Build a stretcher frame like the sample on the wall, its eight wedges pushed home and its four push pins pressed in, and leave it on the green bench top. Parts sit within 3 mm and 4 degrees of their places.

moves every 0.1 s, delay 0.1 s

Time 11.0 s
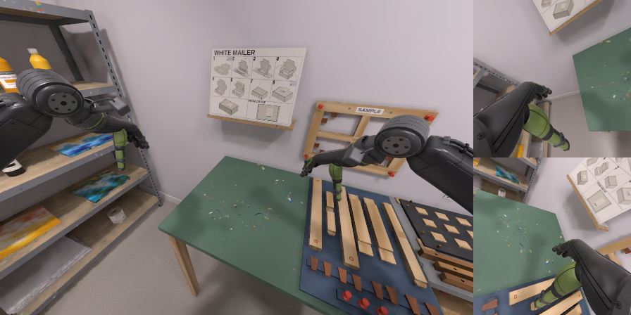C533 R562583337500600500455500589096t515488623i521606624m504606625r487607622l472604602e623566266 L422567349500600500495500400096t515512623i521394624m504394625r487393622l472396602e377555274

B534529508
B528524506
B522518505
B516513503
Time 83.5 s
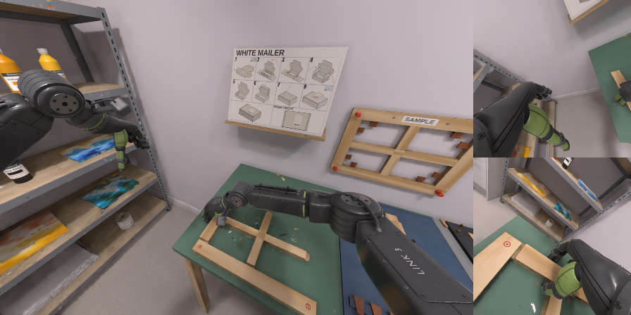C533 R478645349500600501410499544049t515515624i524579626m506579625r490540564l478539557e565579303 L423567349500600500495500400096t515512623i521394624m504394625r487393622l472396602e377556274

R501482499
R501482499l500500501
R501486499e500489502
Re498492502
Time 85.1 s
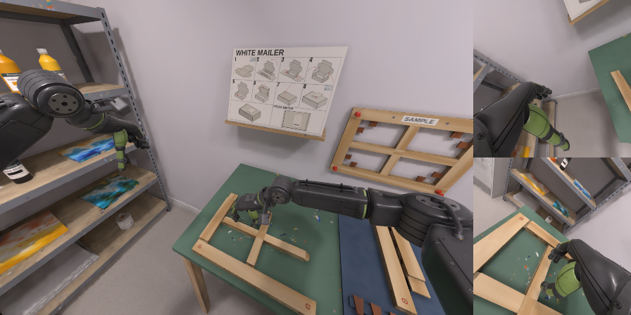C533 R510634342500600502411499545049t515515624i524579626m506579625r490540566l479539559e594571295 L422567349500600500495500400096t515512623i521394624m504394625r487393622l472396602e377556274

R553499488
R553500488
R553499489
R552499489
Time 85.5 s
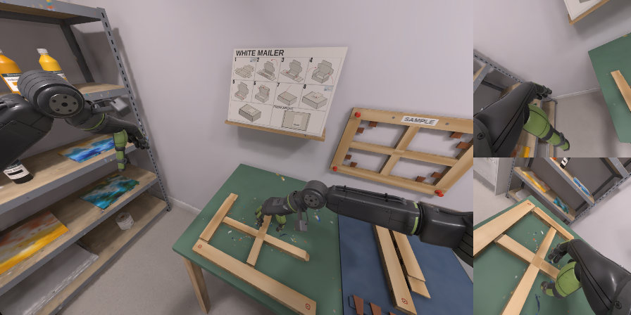C533 R533634337500600502411500545049t515515624i524579626m506579625r490540566l479539559e610570282 L422567349500600500495500400096t515512623i521394624m504394625r487393622l472396602e377556274

R552499489e525495468
R552499489
R552499489
R553500489
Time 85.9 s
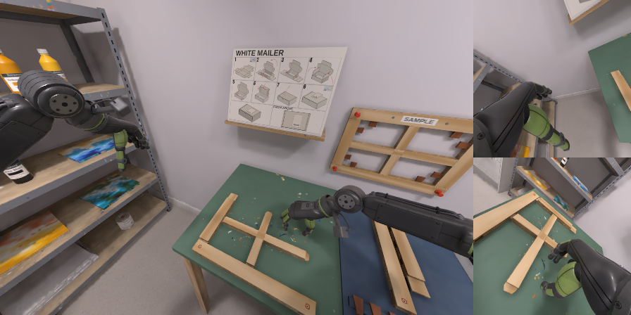C533 R556634332500600501411500545049t515515624i524579626m506579625r490540566l479539559e622568267 L422567349500600500495500400096t515512623i521394624m504394625r487393622l472396602e377556274

R553499490
R552499489
R552499489
R551499489
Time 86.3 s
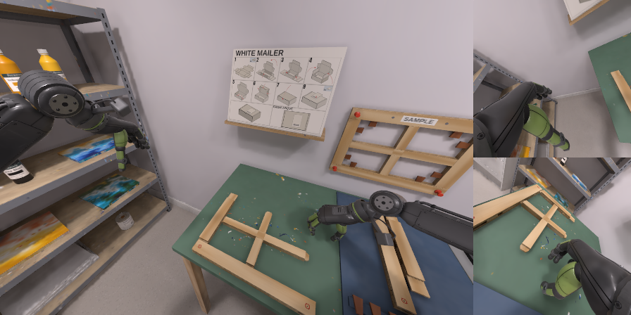C533 R579634328500600501411500545049t515515624i524579626m506579625r490540566l479539559e628568253 L422567350500600500495500400096t515512623i521394624m504394625r487393622l472396602e377556275

R551499489
R552499489
R552499489
R552499489
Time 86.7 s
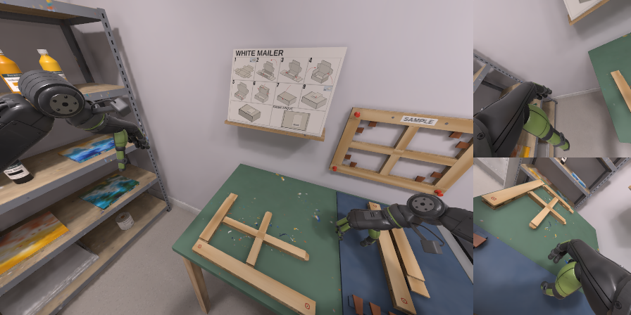C533 R601634323500600501411500545049t515515624i524579626m506579625r490540566l479539559e631567244 L422567350500600500495500400096t515512623i521394624m504394625r487393622l472396602e377556275

R551499489e502496495
R552499489
R551498490
R549499489
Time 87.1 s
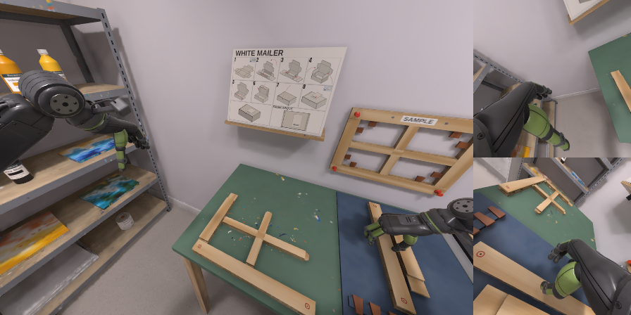C533 R624634318500600501411500545049t515515624i524579626m506579625r490540566l479539559e632566240 L422567350500600500495500400096t515512623i521394624m504394625r487393622l472396602e377556275

R545500490
R534502493
R521504495
R509503497
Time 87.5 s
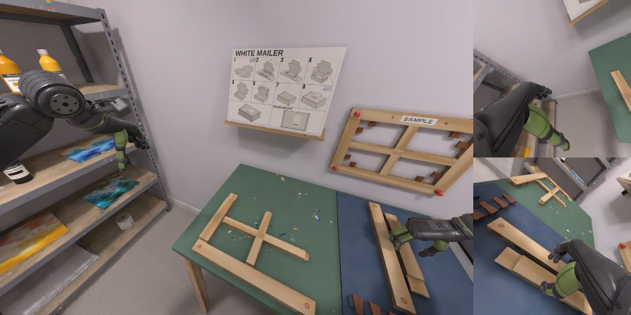C533 R641635315500600501411500545049t515515624i524579626m506579625r490540566l479539559e631567243 L422567350500600500495500400096t515512623i521394624m504394625r487393622l472396602e377556275

R502500499
hold
hold
hold
hold
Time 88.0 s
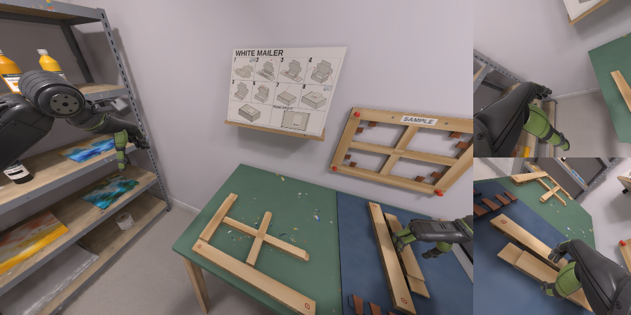C533 R643635314501600501411500545049t515515624i524579626m506579625r490540566l479539559e631568245 L422567350500600500495500400096t515512623i521394624m504394625r487393622l472396602e377556275

hold
R498499499
hold
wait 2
R500505497
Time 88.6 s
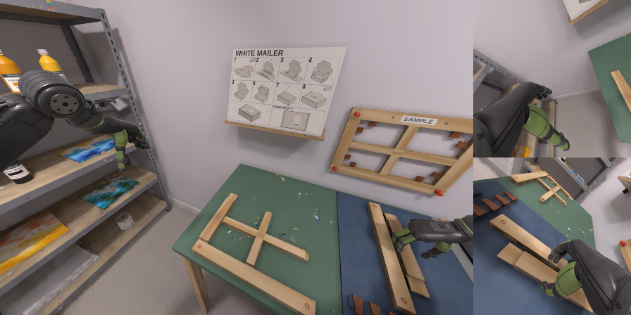C533 R643635314501600501411500545049t515515624i524579626m506579625r490540566l479539559e631568244 L422567350500600500495500400096t515512623i521394624m504394625r487393622l472396602e377556275

R501511494500501500500
R502512495
R502508497
R502505498
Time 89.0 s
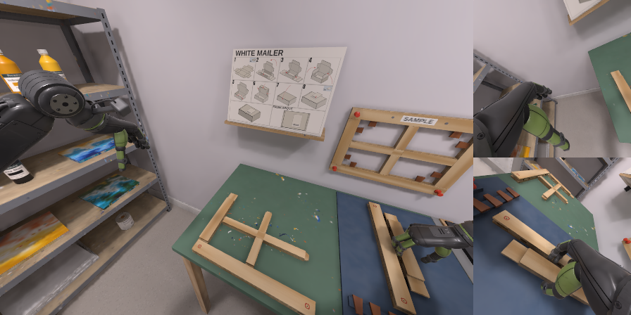C533 R643640313501600501411500546049t515515624i524579626m506579625r490540566l479539559e630569244 L422567350500600500495500400096t515512623i521394624m504394625r487393622l472396602e377556275

R503503497
R502504497
R501505498
hold
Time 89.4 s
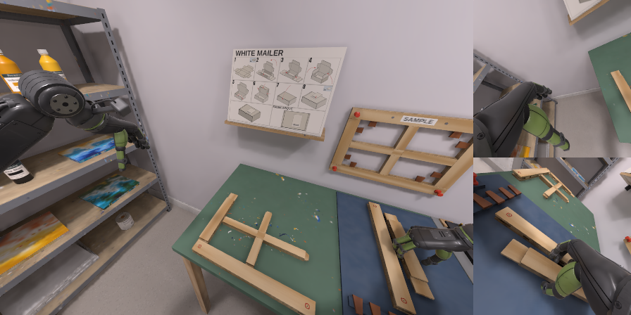C533 R645642312501600501411500546048t515515624i524579626m506577625r490540566l479539559e630570245 L422567350500600500495500400096t515512623i521394624m504394625r487393622l472396602e377556275

R500502499
Rm500502501
hold
Rt500505500i500494500m500496501
hold
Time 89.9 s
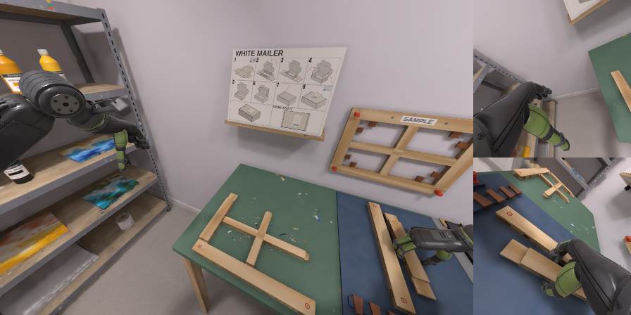C533 R645642312500600502411499546048t515515624i524579626m506577625r490540566l479539559e630570246 L422567350500600500495500400096t515512623i521394624m504394625r487393622l472396602e377556275

Rt500505500i500494500m500495500
Rt500504500i500494500m500494500
Rt500504500i500494500m500494500
Rt500499500i500499500m500494500
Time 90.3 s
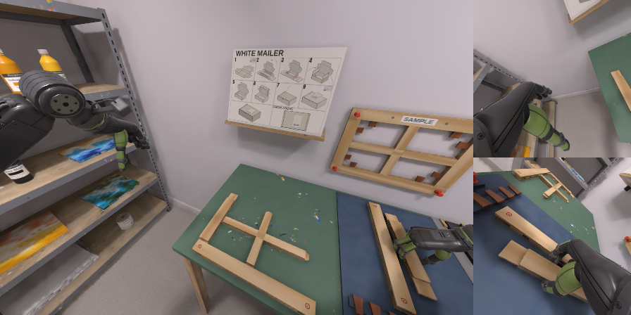C533 R645642312500600502411499546037t515519624i524571626m506573626r490540566l479539559e630570246 L422567350500600500495500400096t515512623i521394624m504394625r487393622l472396602e377556275

Rt501508499i499496499m500498499
Rt502517497i499493498m500495498r500500497l500500498
Rt502524494i499489497m500492496l501500497
Rr500500497
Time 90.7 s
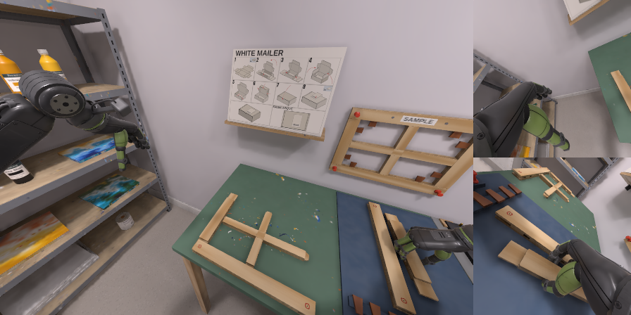C533 R645642312501600501411500546035t515520624i524570626m506571625r490540564l478539558e630570246 L422567350500600500495500400096t515512623i521394624m504394625r487393622l472396602e377556275

Rt502523494i499488497m499490497r500500497l501501497
Rr500500497
Ri498488497l500500498
Rr500500497l500500498
R499498499
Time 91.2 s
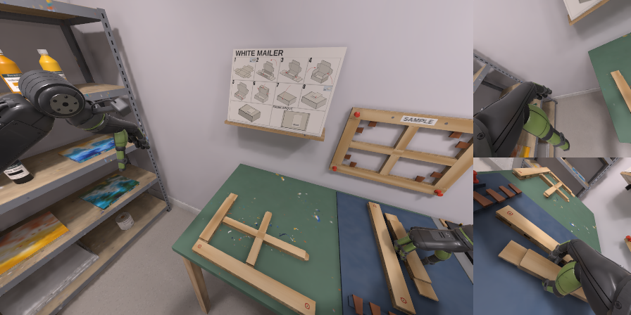C533 R645643312501600501411500546034t514521624i524570625m506571625r490540560l479540555e630570246 L422567350500600500495500400096t515512623i521394624m504394625r487393622l472396602e377556275

R499489500r500501497l500501498
R499479500
R499472499
R497470498r499501499l500501499
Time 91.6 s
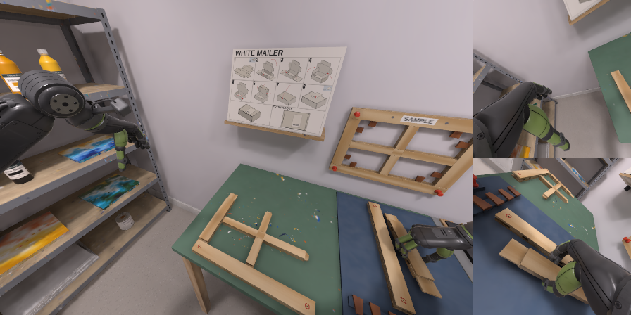C533 R645639312501600501411500546034t514521624i524570625m506572625r490541557l479540552e630569244 L422567350500600500495500400096t515512623i521394624m504394625r487393622l472396602e376556275

R490470497
R479472496
R465480494500501500500m500489496r500502499
R454490492
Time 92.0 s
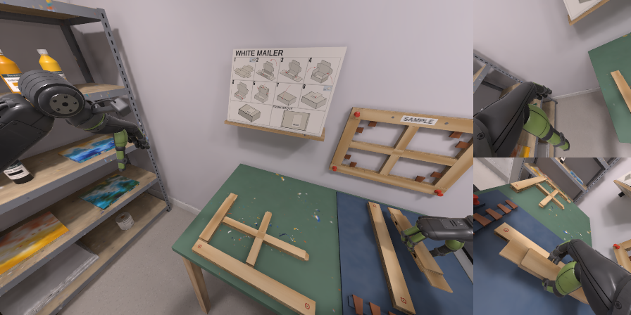C533 R640627311501600501411500546034t514521624i524570625m506571625r490541556l478541551e632565238 L422567350500600500495500400096t515512623i521394624m504394625r487393622l472396602e377556275

R449497490500501500500
R448499490
R447498490501501501500
R447498490501501501500
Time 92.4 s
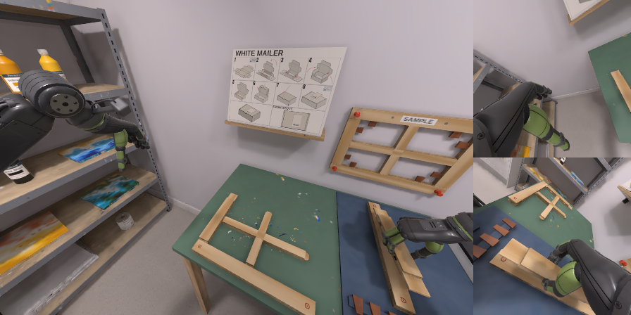C533 R620625308501600501412501547034t514521624i524570625m506571625r490543556l478541551e633562228 L422567350500600500495500400096t515512623i521394624m504394625r487393622l472396602e377556275

R448499490500501500500
R448499490500501500500
R447498490500501501500
R448498490500502501500
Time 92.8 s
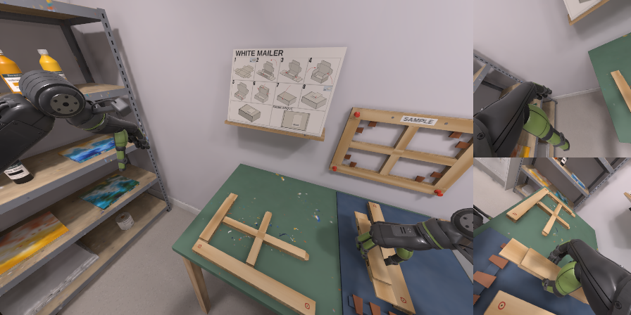C533 R597625305501600501413501549034t514521624i524570625m506571625r490543556l478541551e633560224 L422567350500600500495500400096t515512623i521394624m504394625r487393622l472396602e377556275

R448499490
R451501490
R462509492501501500500
R474517494
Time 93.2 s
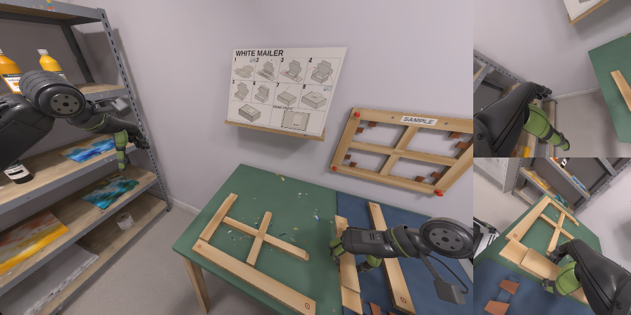C533 R575625301501600501413500550034t514521624i524570625m506571625r490543556l478541551e633562227 L422567350500600500495500400096t515512623i521394624m504394625r487393622l472396602e377556275

R487520497
R496520498500500501500
R501518499
R501515499
